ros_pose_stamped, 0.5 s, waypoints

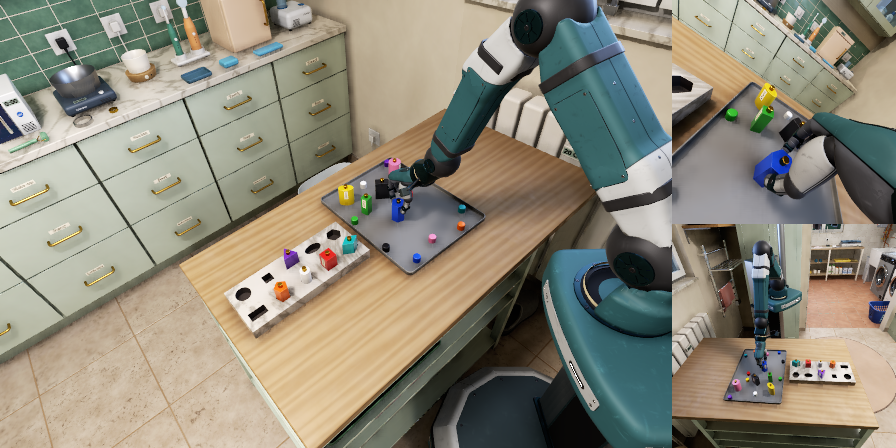R 371 -444 814, 7 4 -100, 49 -87 0, 18, tips 16 23 124, 15 67 125, 7 44 67. Base. Camera 438 335 1550, 9 -69 -72, -100 -4 -9
pose: {position: {x: 0.3709, y: -0.4437, z: 0.8141}, orientation: {x: -0.966, y: -0.254, z: -0.037, w: 0.009}}
gripper: {position: 0.0180}
thumb: {thumb_x: 0.0159, thumb_y: 0.0226, thumb_z: 0.1242}
index: {index_x: 0.0153, index_y: 0.0673, index_z: 0.1250}
middle: {middle_x: 0.0068, middle_y: 0.0439, middle_z: 0.0667}
base: {forward: 0.0000, left: 0.0000, turn_left: 0.000}

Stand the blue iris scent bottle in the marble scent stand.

pose: {position: {x: 0.3978, y: -0.4297, z: 0.8443}, orientation: {x: -0.966, y: -0.254, z: -0.039, w: 0.010}}
gripper: {position: 0.0040}
thumb: {thumb_x: 0.0153, thumb_y: 0.0288, thumb_z: 0.1231}
index: {index_x: 0.0160, index_y: 0.0619, index_z: 0.1240}
middle: {middle_x: 0.0068, middle_y: 0.0439, middle_z: 0.0666}
base: {forward: 0.0002, left: 0.0000, turn_left: 0.000}
